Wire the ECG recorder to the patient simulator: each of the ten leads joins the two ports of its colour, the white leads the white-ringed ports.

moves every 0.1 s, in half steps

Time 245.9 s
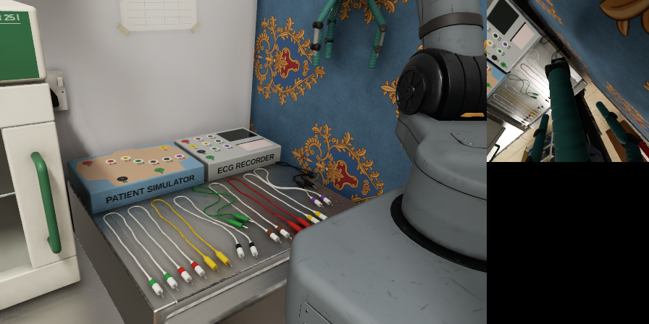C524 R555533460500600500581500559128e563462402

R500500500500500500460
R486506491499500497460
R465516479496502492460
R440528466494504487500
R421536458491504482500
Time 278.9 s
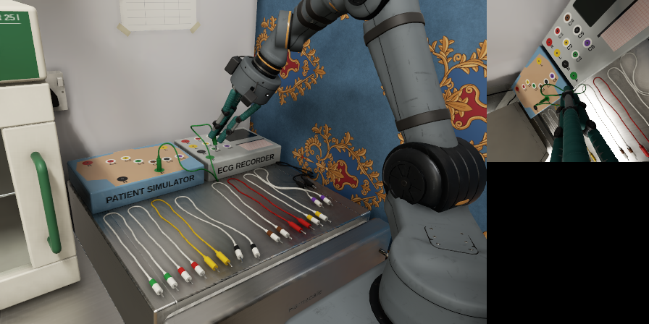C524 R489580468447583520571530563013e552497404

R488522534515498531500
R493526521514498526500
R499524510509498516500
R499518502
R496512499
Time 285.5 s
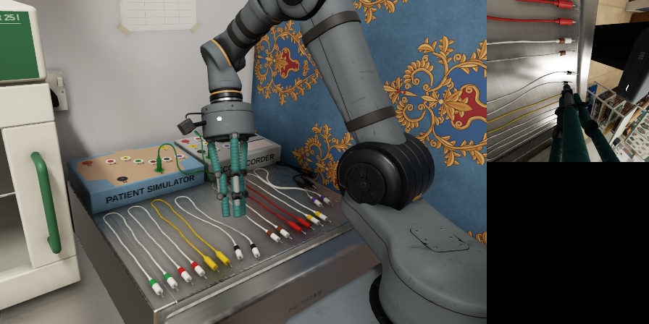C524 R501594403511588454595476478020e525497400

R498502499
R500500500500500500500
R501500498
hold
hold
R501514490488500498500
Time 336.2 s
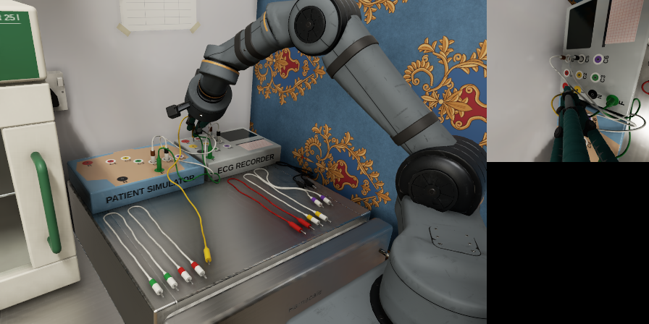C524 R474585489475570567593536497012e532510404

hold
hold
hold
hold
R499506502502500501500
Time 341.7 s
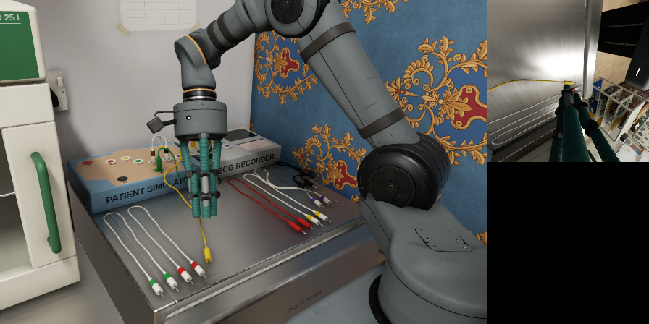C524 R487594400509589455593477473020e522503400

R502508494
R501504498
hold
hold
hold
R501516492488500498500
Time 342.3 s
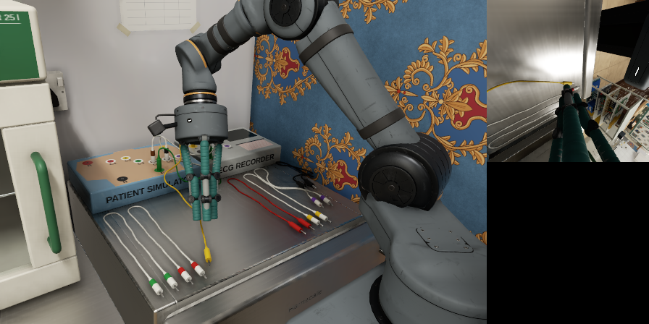C524 R487595400509588454593477473020e522504401

R504530482479500495500
R503538480472502495500
R503538478470502494500
R506536483476500496500
R505532487484500499500
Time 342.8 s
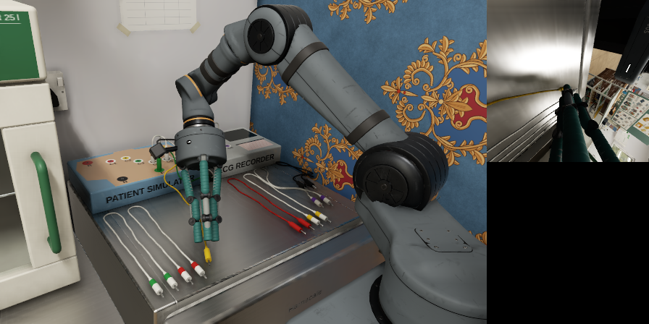C524 R489604395513574434592466480020e514516410

R501524492
R501516498498500499500
R500508500
hold
hold
R502504501502500501490
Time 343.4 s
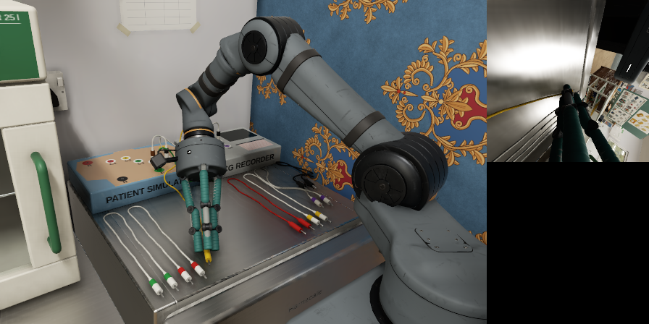C524 R489607394513571431592465481020e513520412

R502504501502500501490
R502504501500500500490
R500502500500500500485
hold
hold
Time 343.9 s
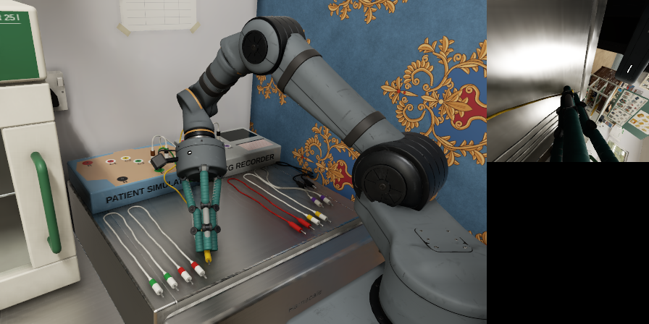C524 R489608394512572431592466481013e513520412

hold
hold
R499492504504498501500
R495474513511494506500
R490452528519492513500
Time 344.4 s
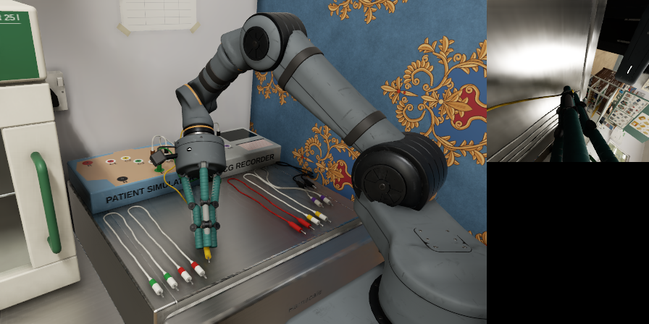C524 R488605395512574434593468481013e514517410

R485438543524488517500
R482432557525486519500
R477432566525486519500
R474438569526486517500
R473440573528486518500
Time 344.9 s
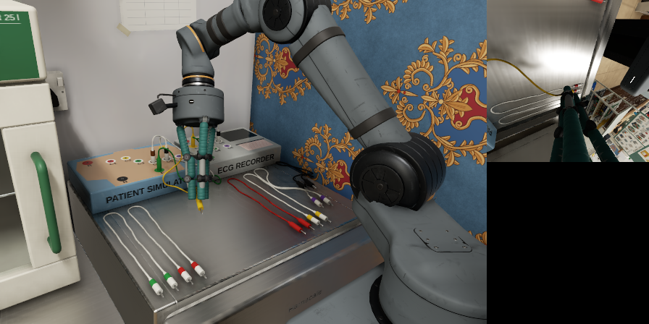C524 R483587411504589456599489488013e520506405

R471442577527484520500
R473444579527484520500
R469450582527486520500
R469452584529486521500
R468456586529486521500
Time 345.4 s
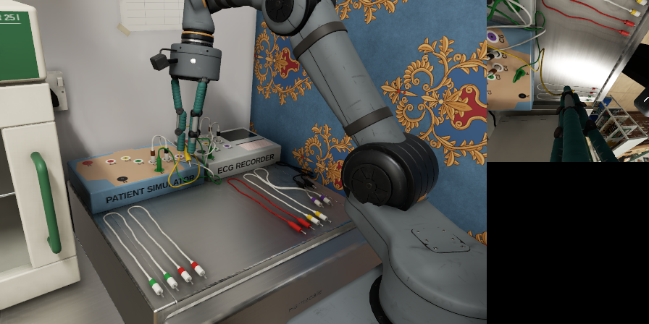C524 R474571435490598482599511503013e521503405

R467458588529486521500
R467464590529486521500
R465468594529488521500
R465476596529486521500e500526530
R463486595529486521500
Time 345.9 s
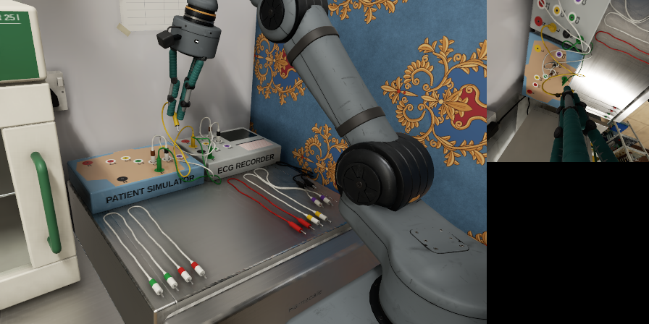C524 R466562457475597503595524520013e520507410

R464498598528486522500
R463514595528486522500
R466536586528486522500
R472558575530486523500
R478568556529486525500e559530506
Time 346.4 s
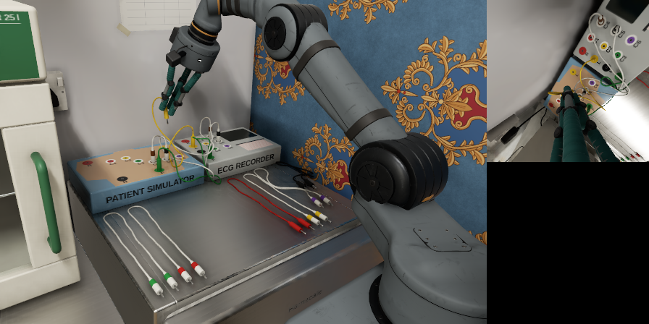C524 R458569481456587523585533540013e524515417

R486568533528486524500e566534493
R493560514526486522500e560534487
R496548505524488521500
R497538501518492515500
R502528501508496507500
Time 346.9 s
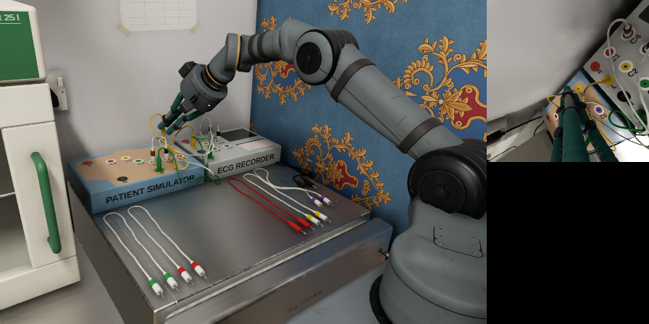C524 R455583486438570536574536557013e537524415

R501518498
hold
R501504498
hold
hold
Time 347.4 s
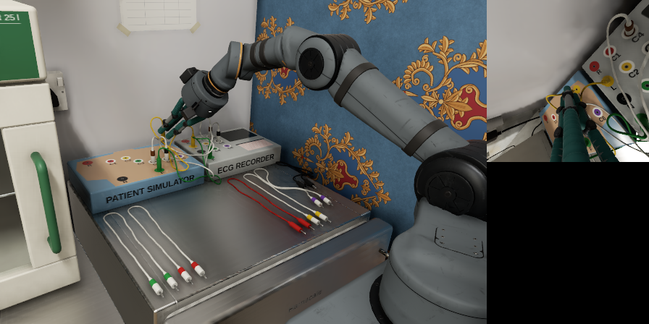C524 R455585486437569536573536558013e538526415

hold
R500506500
R500512500502500501500
R500514500
R500514500
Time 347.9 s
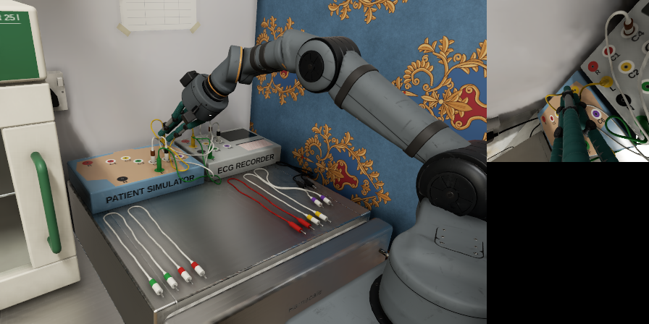C524 R455588486437569536573536558013e538527415

R500512500
R500512500
hold
R500508500
hold
hold
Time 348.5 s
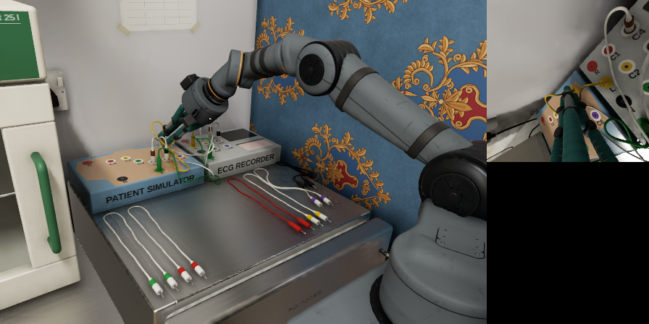C524 R455589486437569536573536558013e538528415

R501518498
R501526498
R499530497499500497500
R499530496
R500530500
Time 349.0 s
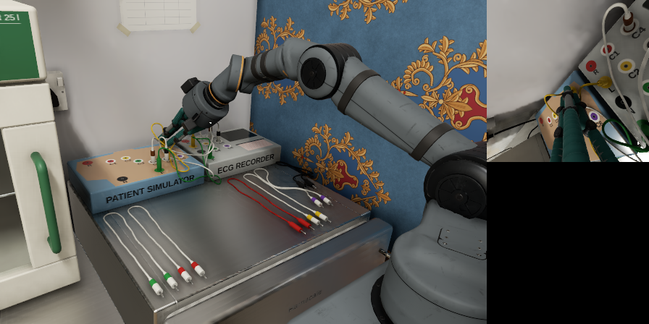C524 R455591486436567538573536559013e538530414

R499530502
R497530501
R496524501
R499512497
R501502498
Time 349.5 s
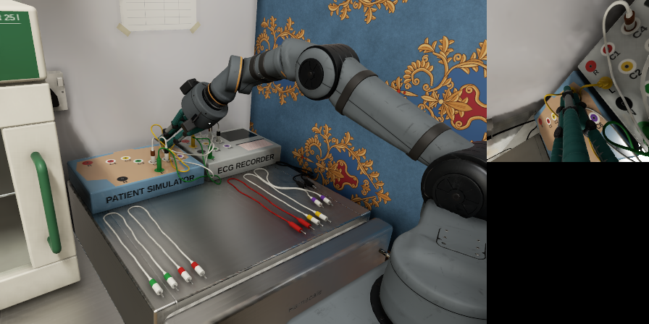C524 R455592486437568537573536558013e538530415

R501500498
hold
hold
R501500498500500500510
R501500498500500500507
R501500498
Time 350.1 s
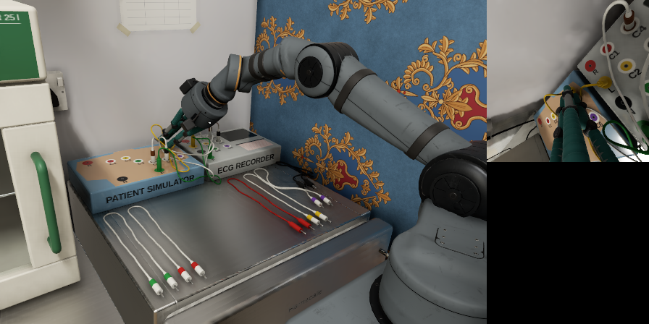C524 R455592486437569537573535558018e538529415

hold
R506492496498500499500
R515476488
R526460475493502491500
R535448455485506482500
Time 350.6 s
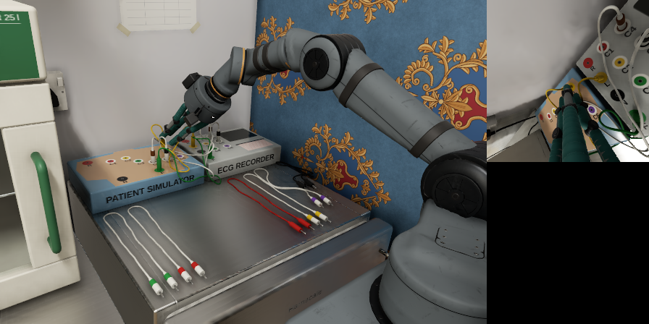C524 R458587483439571535574535557020e540523413

R537448437481508476500
R536456421478510473500
R533464410476510473500
R527476404478510473500
R522486400478510473500e480472466
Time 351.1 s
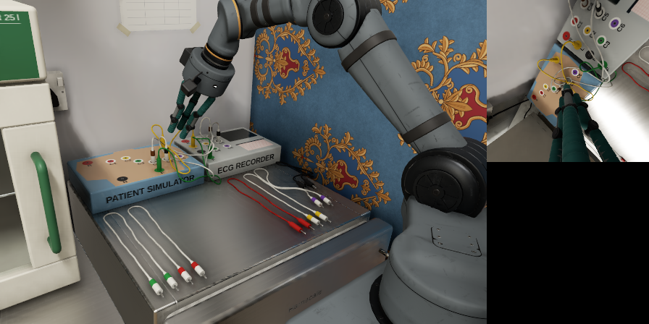C524 R467575461459588524586528544020e538505402

R517492396476508473500
R514498393476508473500
R511506394476510473500
R511510394476510473500
R509514393476508473500
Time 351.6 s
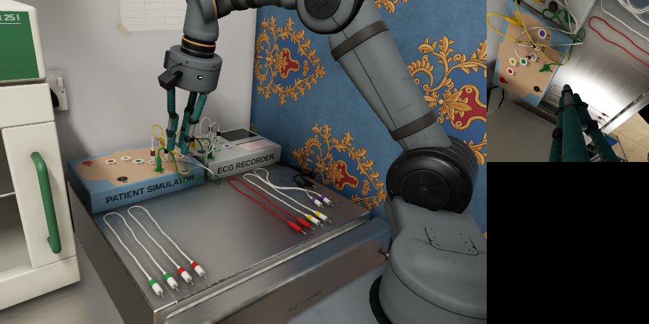C524 R471575433483598506594515531020e532501394

R507518394478508473500
R504522396478508473500
R506528396476508473500
R506532398476510473500
R504536402477510475500
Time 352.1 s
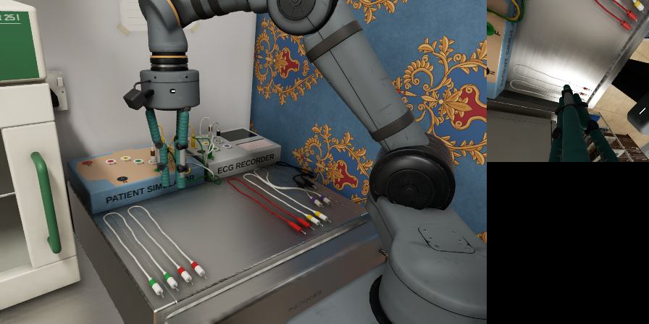C524 R473582404506599485598497522020e520502390

R504542408477508475500
R506542422477508475500e449538501
R506540441477510475500
R505534461481508481500
R505524480487504487500
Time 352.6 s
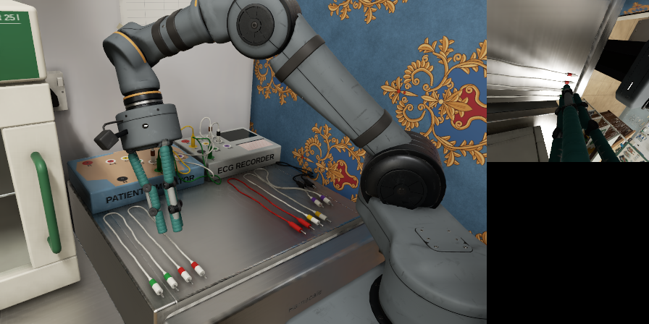C524 R474593385526590465596479516020e507510390

R505514493494502494500
R503508499
hold
hold
hold
hold
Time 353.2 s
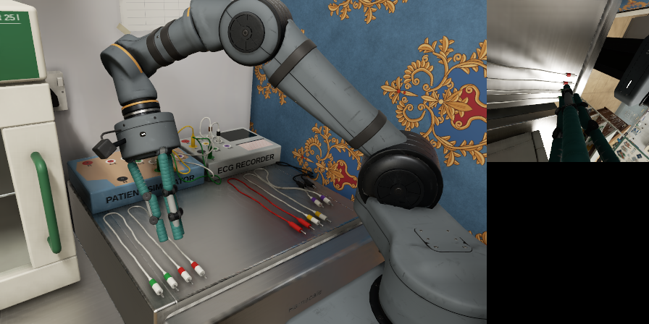C524 R474595385528588462596477516020e505512391

R507514492492500493500
R512530485481502487500
R510540482476502483500
R512540483475502481500
R512536485480500485500
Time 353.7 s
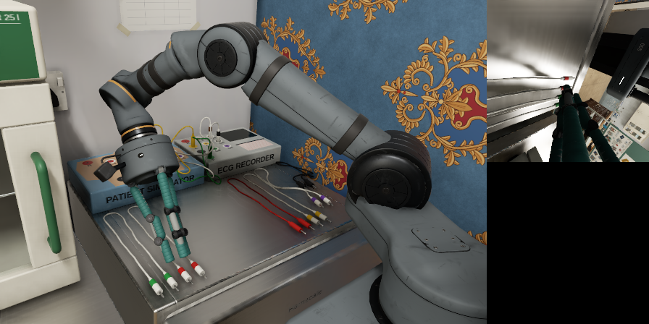C524 R477603381539575447592467520020e497522396

R508530490488500492500
R504524495495500496500
R503516499
R500510500
hold
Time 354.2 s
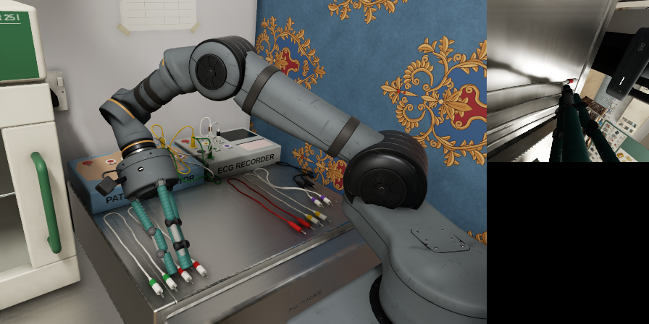C524 R478607380541572444591465522020e494527398

R500504500500500500500
hold
hold
hold
hold
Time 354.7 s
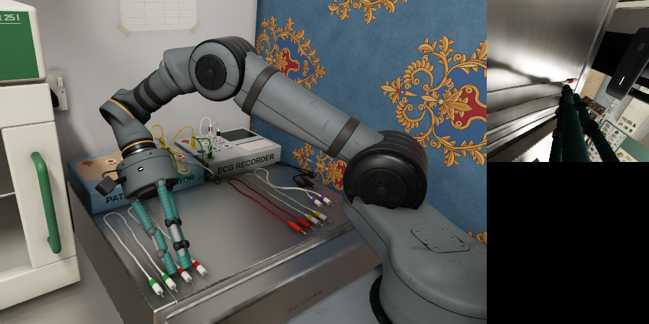C524 R478607380541571443591465522020e494528398

hold
hold
hold
R500504500500500500480
hold
hold
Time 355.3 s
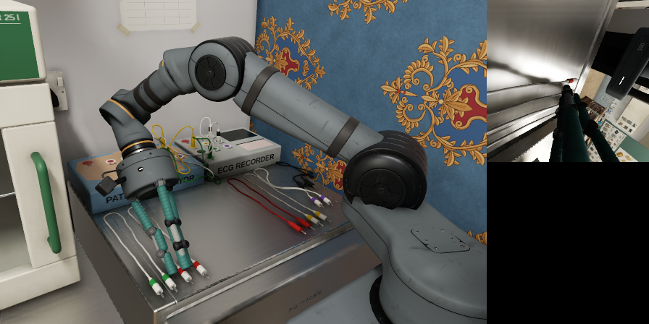C524 R478608379541571443591465522016e494528398

hold
R504502499502500501500
hold
R502502501
R496492505505500504500
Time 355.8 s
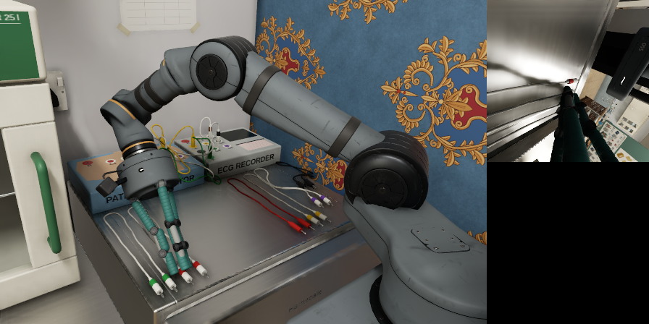C524 R478608379541572443591465522012e494527398

R491476514511498510500
R485458526518496517500
R476450540522496522500
R467450552524494523500
R463454559524494523500
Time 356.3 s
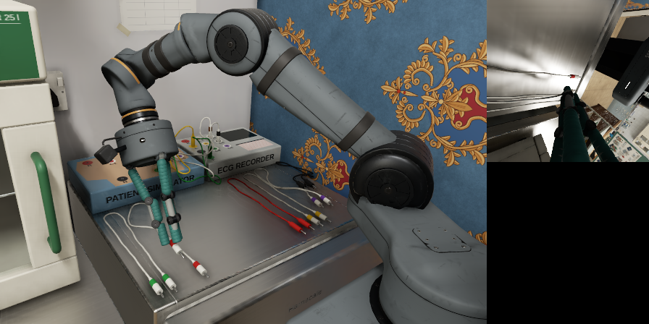C524 R473597388529586458595477520012e501516395

R458460566526494524500
R457464568525494526500e524484498
R454466571527496526500
R454470573527496526500
R451472574527494526500
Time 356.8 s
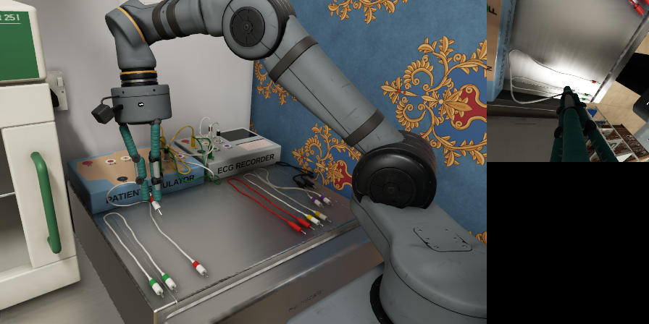C524 R461587407508598482598495521012e506511394

R453476575527494526500
R453478575527496526500
R453480575527496526500
R450482576527494526500
R450486576526494528500
